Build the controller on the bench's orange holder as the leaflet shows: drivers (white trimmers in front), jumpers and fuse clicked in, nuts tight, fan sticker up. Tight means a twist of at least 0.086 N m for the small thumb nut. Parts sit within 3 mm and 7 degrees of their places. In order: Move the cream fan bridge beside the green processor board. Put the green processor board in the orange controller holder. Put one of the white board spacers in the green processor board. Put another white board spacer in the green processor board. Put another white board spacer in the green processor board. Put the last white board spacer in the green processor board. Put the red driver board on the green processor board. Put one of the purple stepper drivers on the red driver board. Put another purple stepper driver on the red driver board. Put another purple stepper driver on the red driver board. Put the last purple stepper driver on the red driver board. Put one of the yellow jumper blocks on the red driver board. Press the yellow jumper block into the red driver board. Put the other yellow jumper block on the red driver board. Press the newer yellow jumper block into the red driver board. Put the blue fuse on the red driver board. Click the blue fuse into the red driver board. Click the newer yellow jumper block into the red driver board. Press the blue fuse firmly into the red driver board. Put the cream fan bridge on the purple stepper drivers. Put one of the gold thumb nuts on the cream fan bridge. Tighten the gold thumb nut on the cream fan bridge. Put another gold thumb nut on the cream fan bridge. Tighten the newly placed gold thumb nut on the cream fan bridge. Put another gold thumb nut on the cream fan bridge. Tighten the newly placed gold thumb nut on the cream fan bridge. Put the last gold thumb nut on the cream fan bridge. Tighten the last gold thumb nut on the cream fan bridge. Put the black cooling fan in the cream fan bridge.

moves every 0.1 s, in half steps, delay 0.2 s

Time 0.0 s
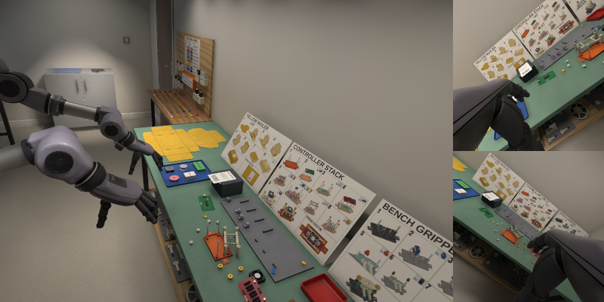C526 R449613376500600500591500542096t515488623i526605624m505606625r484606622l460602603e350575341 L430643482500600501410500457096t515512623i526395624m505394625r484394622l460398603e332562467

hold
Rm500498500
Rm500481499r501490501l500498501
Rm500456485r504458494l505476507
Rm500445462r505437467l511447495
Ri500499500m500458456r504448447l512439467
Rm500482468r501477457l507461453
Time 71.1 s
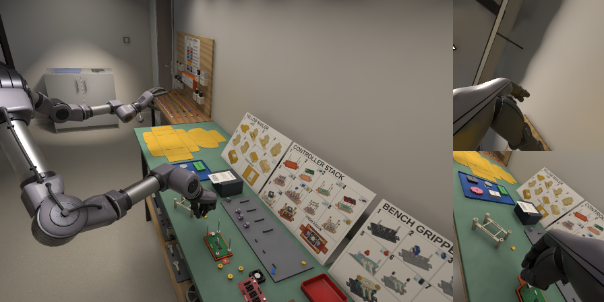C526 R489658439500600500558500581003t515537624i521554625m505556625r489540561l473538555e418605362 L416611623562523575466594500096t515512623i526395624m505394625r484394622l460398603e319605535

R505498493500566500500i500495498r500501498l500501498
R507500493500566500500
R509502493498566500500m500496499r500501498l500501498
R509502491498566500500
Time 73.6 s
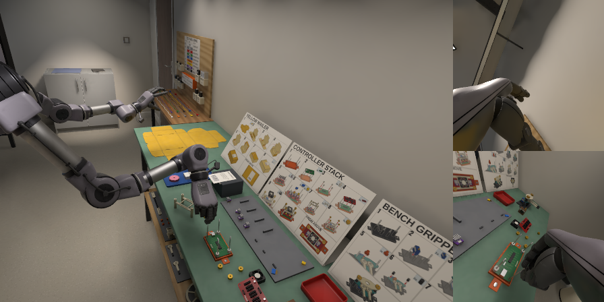C526 R496657432500600500542500409003t515537624i521554625m505556625r488543555l472540551e416620412 L416611623562523575466594500096t515512623i526395624m505394625r484394622l460398603e319605535

R498508500
R500508498
hold
R500506500
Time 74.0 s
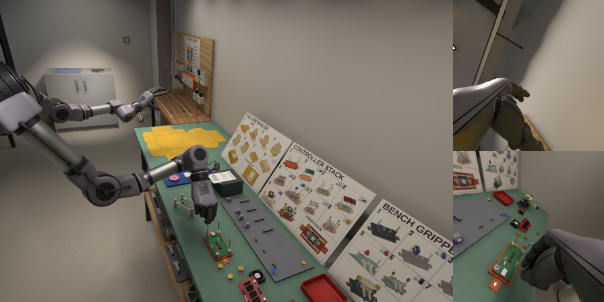C526 R496658432499600497542498409003t515537624i521554625m505556625r488543555l472540551e416620414 L416611623562523575466594500096t515512623i526395624m505394625r484394622l460398603e319605535

R498508500
R498508500
hold
hold
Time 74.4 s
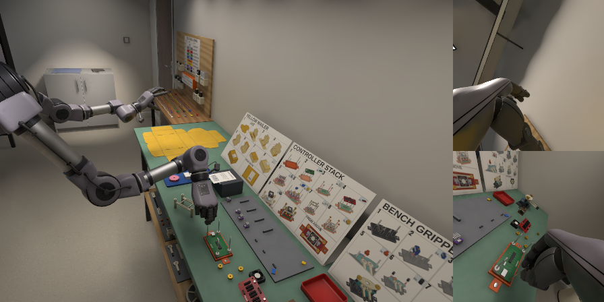C526 R497658432500600497542498409003t515537624i521554625m505556625r488543555l472540551e416620414 L416611623562523575466594500096t515512623i526395624m505394625r484394622l460398603e319605535

R498502500
R498496500
R498494500
R500492500
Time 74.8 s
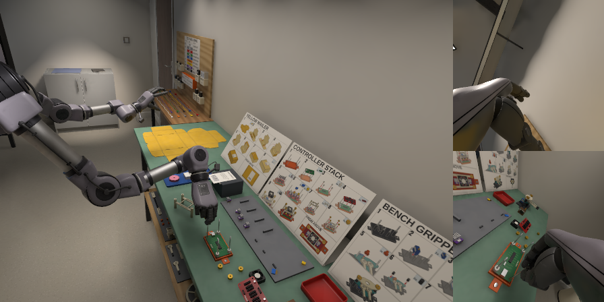C526 R496658432500600497542498409003t515537624i521554625m505556625r488543555l472540551e416620414 L416611623562523575466594500096t515512623i526395624m505394625r484394622l460398603e319605535

hold
hold
hold
R500502500502500500500
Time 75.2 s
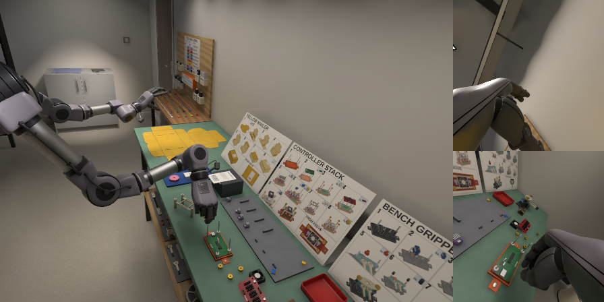C526 R496657432499600497542498409003t515537624i521554625m505556625r488543555l472540551e416620414 L416611623562523575466594500096t515512623i526395624m505394625r484394622l460398603e319605535

R502504500504500501500
R504506498504500501500
R502506498
R500506498
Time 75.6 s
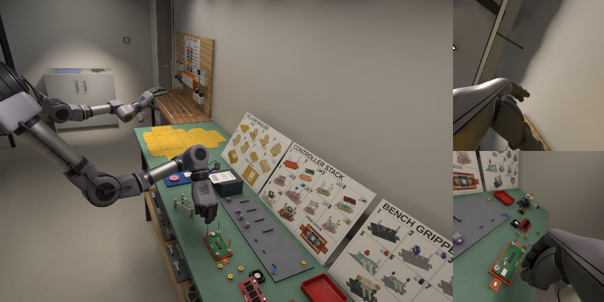C526 R497658432499600499542500409003t515537624i521554625m505556625r488543555l472540551e416620414 L416611623562523575466594500096t515512623i526395624m505394625r484394622l460398603e319605535

R500506500
R500506500
R498508500
hold
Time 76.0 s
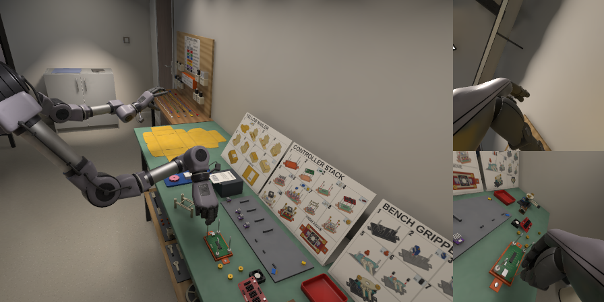C526 R497659432499600500542500409003t515537624i521554625m505556625r488543555l472540551e416620413 L416611623562523575466594500096t515512623i526395624m505394625r484394622l460398603e319605535

hold
hold
R498506500
R498510498
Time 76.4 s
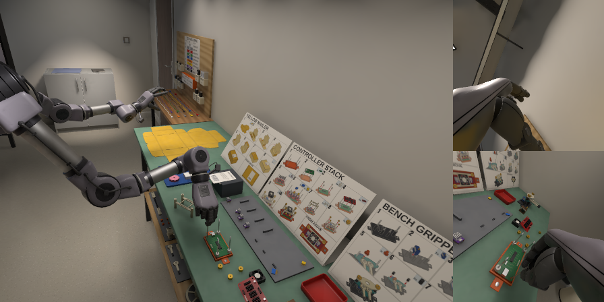C526 R497659432499600500542500409003t515537624i521554625m505556625r488543555l472540551e416620413 L416611623562523575466594500096t515512623i526395624m505394625r484394622l460398603e319605535

R498512498
R498512498
R498508498
R498506498
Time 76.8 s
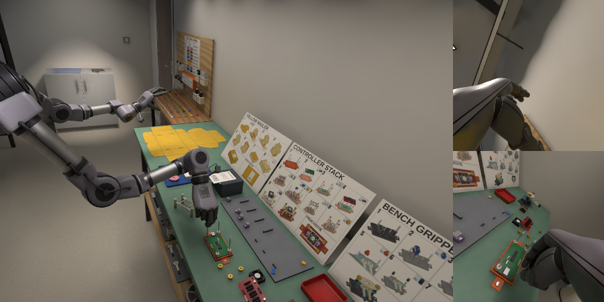C526 R497661432499600500542500409003t515537624i521554625m505556625r488543555l472540551e416620413 L416611624562523575466594500096t515512623i526395624m505394625r484394622l460398603e319605535

Rt502510497m500496498
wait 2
R500502500
R500500500
R498500500
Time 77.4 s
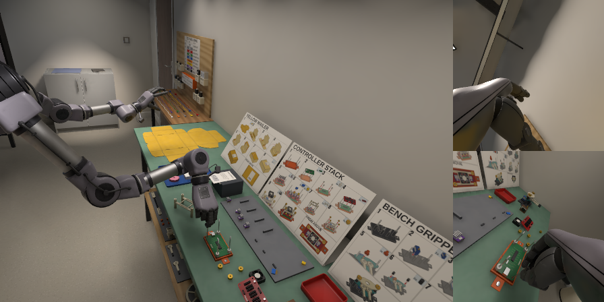C526 R497661432499600500542500409003t515537624i521554625m505555624r488543555l472540551e416620414 L416611623562523575466594500096t515512623i526395624m505394625r484394622l460398603e319605535

hold
hold
R498500498
hold
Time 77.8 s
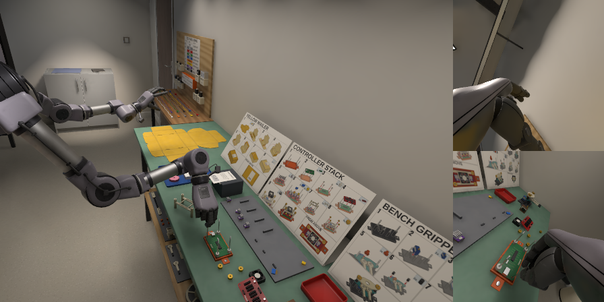C526 R497661432499600500542500409003t516537624i521555625m505556624r488543555l472540551e416620414 L416611623562523575466594500096t515512623i526395624m505394625r484394622l460398603e319605535

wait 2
R500500498
hold
Rt500510496
R500502498
R500506498
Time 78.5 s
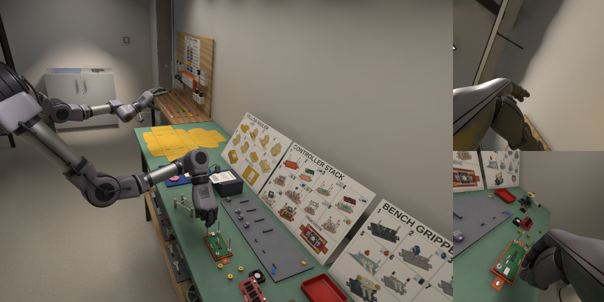C526 R497661432499600500542500409003t516537624i521555625m505555624r488543555l472540551e416620413 L416611624562523575466594500096t515512623i526395624m505394625r484394622l460398603e319605535

hold
hold
hold
R498508500
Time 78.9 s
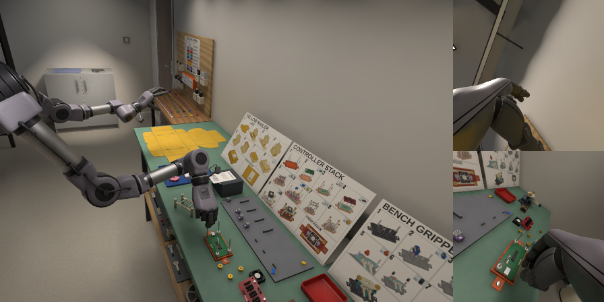C526 R497662432499600500542500409003t515537624i521555625m505555624r488543555l472540551e416620414 L416611624562523575466594500096t515512623i526395624m505394625r484394622l460398603e319605535

R498518500
R498532498
R498540498
R498544498
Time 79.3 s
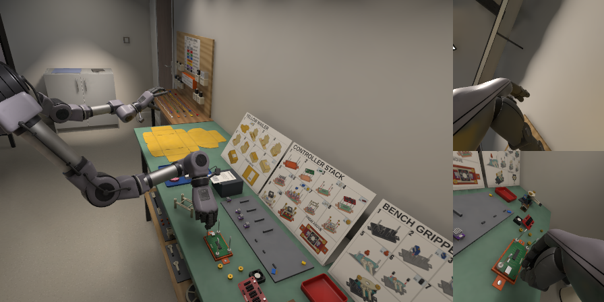C526 R497664432499600500542500409003t515537623i521555625m505555624r488543555l472540551e415621414 L416611623562523575466594500096t515512623i526395624m505394625r484394622l460398603e319605535

R498542498
R498536498
R498526498
R498514498
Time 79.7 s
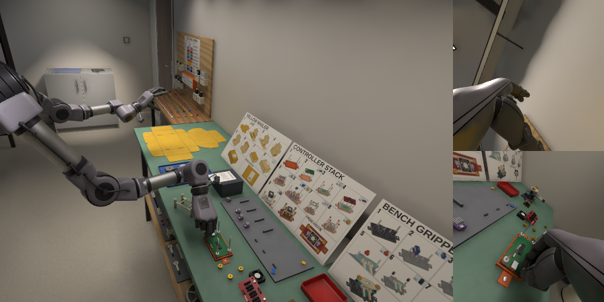C526 R497673432499600500542500409003t515537623i521555625m505555624r488543555l472540551e414621415 L416611624562523575466594500096t515512623i526395624m505394625r484394622l460398603e319605535

R498508498t500508498i500496499m500497499
Rt500503500i500499500m500499500
Rt500499500i500501500m500501500
hold
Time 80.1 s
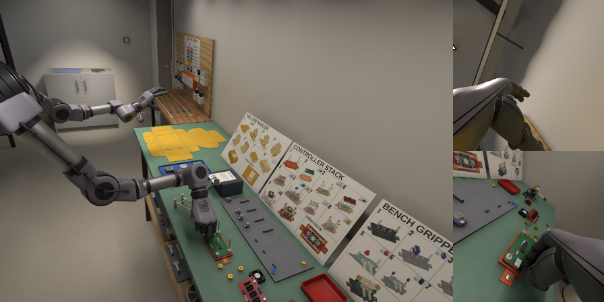C526 R497676432499600500542500409003t515537624i521555625m505556625r488543555l472540551e414621416 L416611623562523575466594500096t515512623i526395624m505394625r484394622l460398603e319605535

Rt500499499
Ri500501500m500501500
R500500500t500497500i500503500m500503500
Rt500496500i500504500m500504500
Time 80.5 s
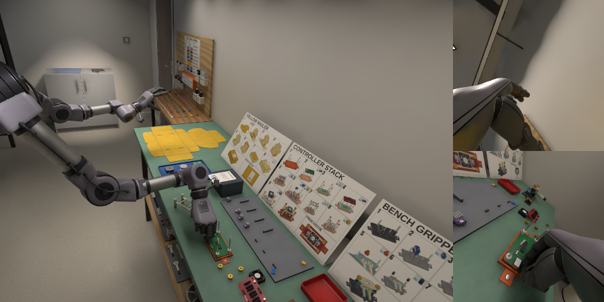C526 R497676432499600500542500409007t515535624i521556625m505556624r488543555l472540551e414621416 L416611623562523575466594500096t515512623i526395624m505394625r484394622l460398603e319605535

Rt500497500
Ri500504500m500503500r500498504l500499503
Rt500500501m500502501r500497506l500499504
Rm500502501r500497507l500499504
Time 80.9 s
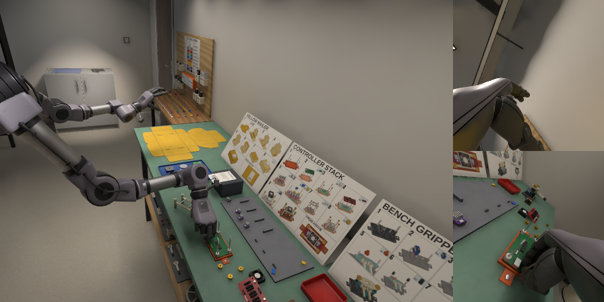C526 R497676432499600500542500409014t515531624i522560625m505560624r488543555l472540551e414621416 L416611623562523575466594500096t515512623i526395624m505394625r484394622l460398603e319605535

Rr500499506l500499505
Rr500500505l500499504
Rr500501503l500499504
Rt500499500
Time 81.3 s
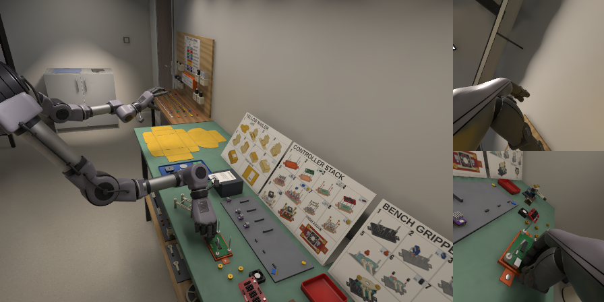C526 R497676432499600500542500409016t515531625i522563625m505562625r489539564l473538557e414621416 L416611623562523575466594500096t515512623i526395624m505394625r484394622l460398603e319605535

R500492500
R500482500
R500466500
R500458500
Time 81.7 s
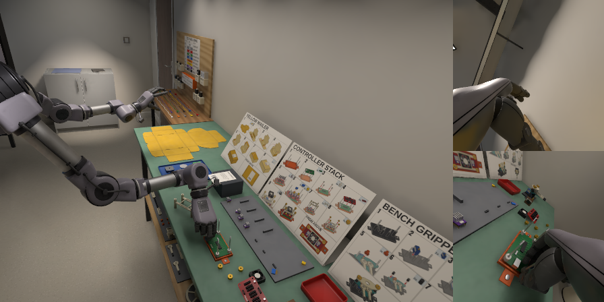C526 R497675432499600500542500409017t515531625i522563625m505562625r489540566l473538559e414621416 L416611623562523575466594500096t515512623i526395624m505394625r484394622l460398603e319605535

R500462500
R500476500
R500488500
R502496500
